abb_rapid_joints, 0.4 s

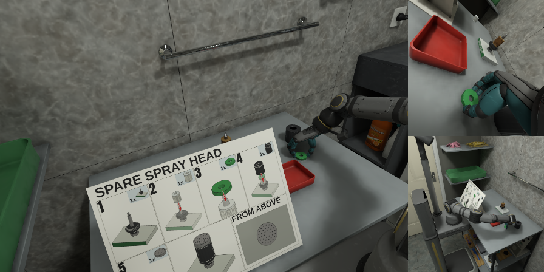R joints 72 81 66 73 -35 56 -77, 512 -198 14, 0 0 -100, 58 81 0, 34, tips 13 16 104, 18 62 106, 3 62 105. Torso joints 587. Base. Camera 9 337 575, 79 -28 -55, -39 -91 -10
MoveAbsJ [72.3,80.8,66.1,73.1,-35.2,55.7,-76.6], vmax, fine, tool0;
g_MoveTo 33.5;
Set_thumb [12.7,16.1,104.5];
Set_index [18.1,62.4,105.6];
Set_middle [3.1,62.1,105.2];
Set_torso [587.3];
Set_base [0.0,0.0,0.0];

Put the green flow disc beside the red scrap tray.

MoveAbsJ [72.4,80.7,66.2,73.2,-35.2,55.7,-76.6], vmax, fine, tool0;
g_MoveTo 38.5;
Set_thumb [12.6,13.1,104.6];
Set_index [18.4,65.7,105.6];
Set_middle [3.0,64.4,105.3];
Set_base [-0.1,0.0,0.0];
